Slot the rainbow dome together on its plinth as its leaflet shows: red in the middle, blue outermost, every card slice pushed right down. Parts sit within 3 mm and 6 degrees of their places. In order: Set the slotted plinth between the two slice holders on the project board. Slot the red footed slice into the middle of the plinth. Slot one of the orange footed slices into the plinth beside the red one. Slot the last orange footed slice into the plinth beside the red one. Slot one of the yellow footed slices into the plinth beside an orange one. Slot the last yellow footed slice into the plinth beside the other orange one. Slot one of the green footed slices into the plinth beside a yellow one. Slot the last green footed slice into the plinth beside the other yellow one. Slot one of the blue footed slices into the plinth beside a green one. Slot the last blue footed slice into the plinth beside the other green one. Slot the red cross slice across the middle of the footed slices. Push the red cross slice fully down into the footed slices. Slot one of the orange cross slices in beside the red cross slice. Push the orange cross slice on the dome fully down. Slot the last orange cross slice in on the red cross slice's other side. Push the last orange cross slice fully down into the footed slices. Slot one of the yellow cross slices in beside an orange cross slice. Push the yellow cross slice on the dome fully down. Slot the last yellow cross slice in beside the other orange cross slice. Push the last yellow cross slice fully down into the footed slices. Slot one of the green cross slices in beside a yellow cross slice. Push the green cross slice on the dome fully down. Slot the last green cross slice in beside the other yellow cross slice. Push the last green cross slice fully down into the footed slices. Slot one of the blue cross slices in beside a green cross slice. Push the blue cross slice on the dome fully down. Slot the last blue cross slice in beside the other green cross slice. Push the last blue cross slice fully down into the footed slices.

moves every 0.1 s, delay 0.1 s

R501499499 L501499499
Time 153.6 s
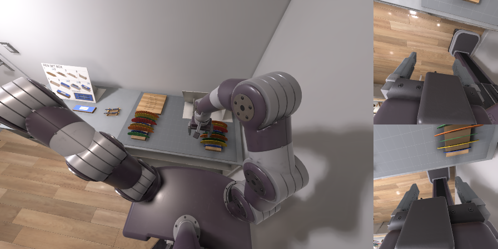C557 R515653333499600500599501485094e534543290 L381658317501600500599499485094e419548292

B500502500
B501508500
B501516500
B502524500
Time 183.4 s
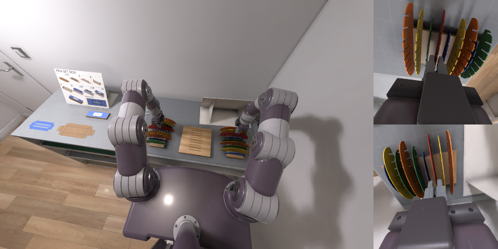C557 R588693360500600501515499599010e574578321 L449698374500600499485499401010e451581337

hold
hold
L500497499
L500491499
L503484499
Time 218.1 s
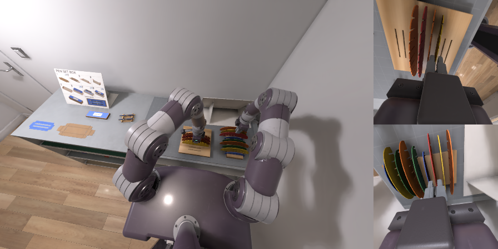C557 R588693360499600500515500599010e574579321 L514696341499600499484499401008e495575318

L479482513
L466492521
L458499527500499500500
L455500530
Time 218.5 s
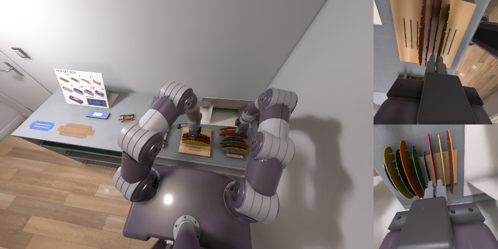C557 R588693360499600500515500599010e574579322 L506689347500600499484499401008e488570320

L453500531
L453499530
L454499530
L453500529501500501500
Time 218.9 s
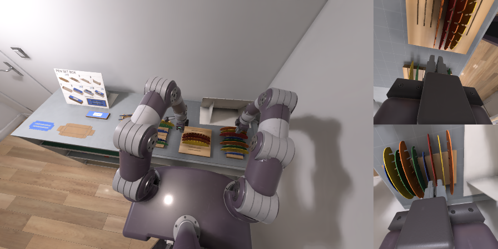C557 R588693360499600500515500599010e574579321 L488689360501600499485499401008e476571327

L454500530
L454502531
L454504531
L455507529
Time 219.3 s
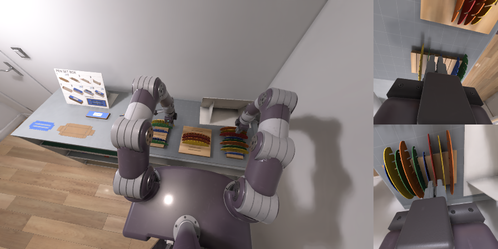C557 R588693360499600500515500599010e574578321 L469689373501600499485499401008e463575333

L461508525
L470507519
L480505512
L489502507
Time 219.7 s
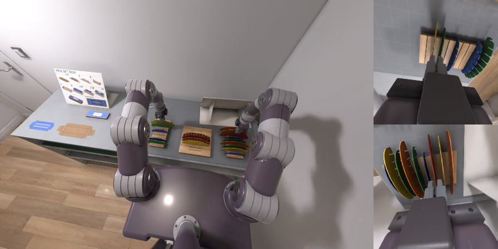C557 R588693359499600500515500599010e574578321 L453692384501600499485499401008e454582338

hold
L499500500
hold
hold
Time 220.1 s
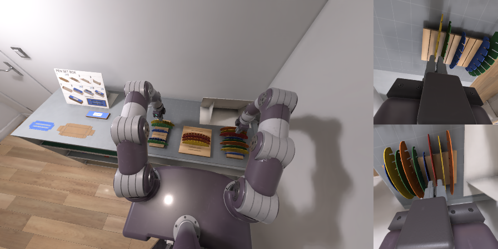C557 R588693359499600500515500599010e574578321 L451693386500600500485500401008e452584339

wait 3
L501499498
hold
hold
L500499499
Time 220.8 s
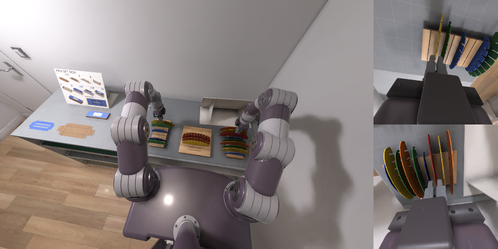C557 R588693360499600500515500599010e574578321 L451693386500600500485500401008e452584339

hold
L500500499
L500505499
L500509499
L500511500
L500510500
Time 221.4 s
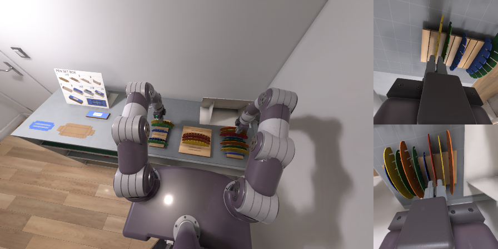C557 R588693360499600500515500599010e574578321 L451696386500600500485500401008e452586340

L500507499
L500503498
L500501498
hold
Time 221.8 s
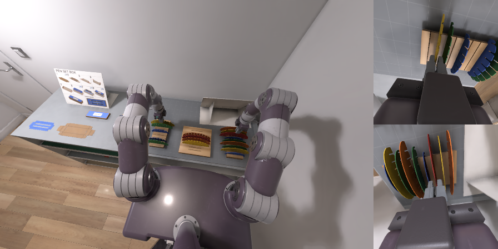C557 R588693359499600500515500599010e574578321 L451699386500600500485500401008e452588340

hold
L500499499500500500492
hold
hold
L500493499
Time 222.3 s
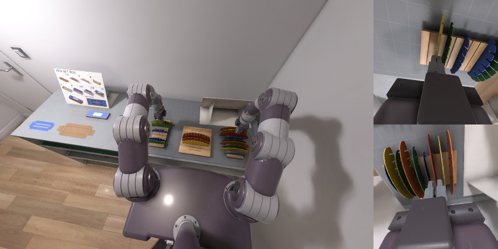C557 R588693360499600500515500599010e574578321 L451699386500600500485500401001e452589341

L500485499
L509477498
L521472496
L533471493
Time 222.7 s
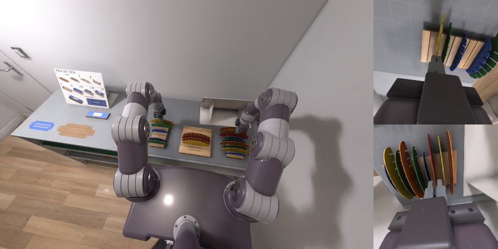C557 R588693359500600500515500599010e574578321 L452694386500600500485500401001e453584339

L542472490
L546478485
L547485480
L548492476
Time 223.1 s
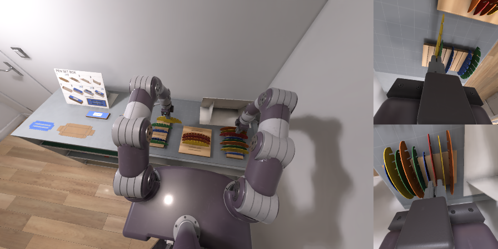C557 R588693360499600500515500599010e574578321 L468683382500600500485500401001e463575334

L547497473
L546499472
L547500471
L548504475
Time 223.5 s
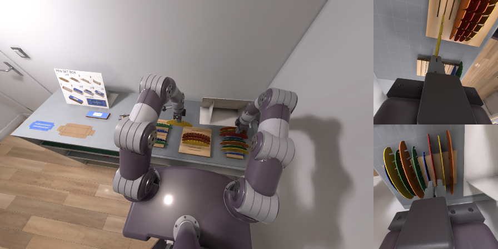C557 R588693360499600500515500599010e574578321 L485681373499600500485500401001e475570329

L549509479
L548513485
L545516489
L532519493
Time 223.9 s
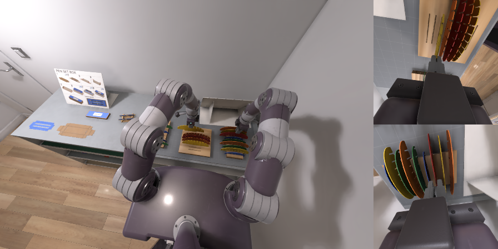C557 R588693360499600500515500599010e574579321 L508685363499600500485500401001e487573325

L517522496
L506518498
L501511499
L499504499
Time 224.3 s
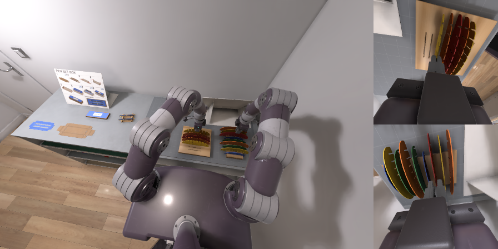C557 R588693360499600500515500599010e574578321 L517693361499600499485499401001e493580325

hold
hold
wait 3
L498500500
hold
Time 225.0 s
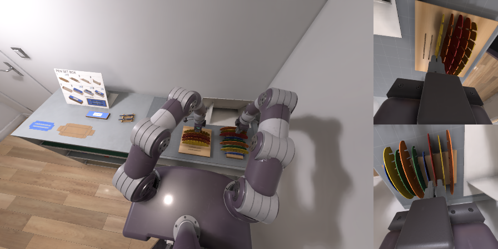C557 R588693360499600500515500599010e574579321 L517694361500600499485499401001e494581326

L499499499
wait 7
L499500499
L499502498500501500500
L499504498
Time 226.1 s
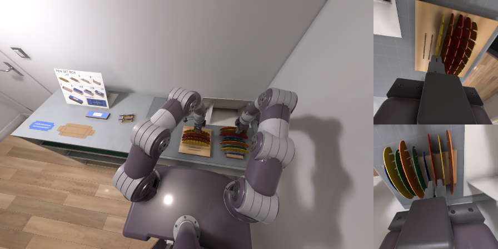C557 R588693360499600500515500599010e574578321 L517694361500600499485499401001e494582326

L499505499
L499505499
L499505499
L499505499
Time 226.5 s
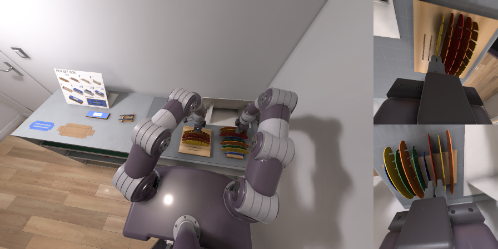C557 R588693360499600500515500599010e574578321 L517697361499600499484499401001e494583326

L499504499
L499502499
hold
hold
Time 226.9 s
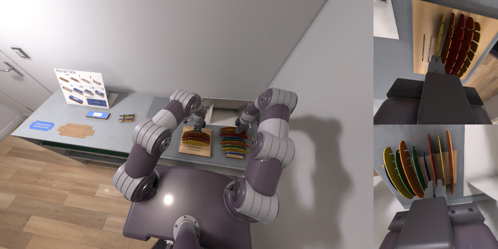C557 R588693360499600500515500599010e574579321 L517698361499600499484499401001e494584327

L499499499
hold
hold
hold
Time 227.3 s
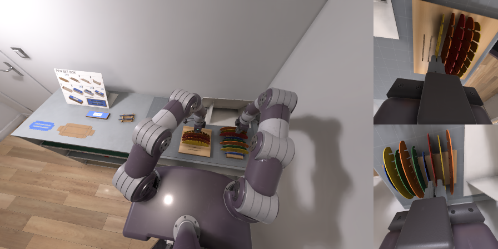C557 R588693360499600500515500599010e574579321 L517698361499600499484499401001e494584327

L499499499500500500510
L499499499500500500508
hold
L499493499
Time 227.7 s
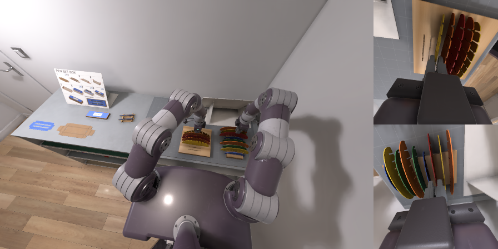C557 R588693360499600500515500599010e574578321 L517698361499600499484499401008e494584327

L498486499
L494479498
L487476497
L473482493
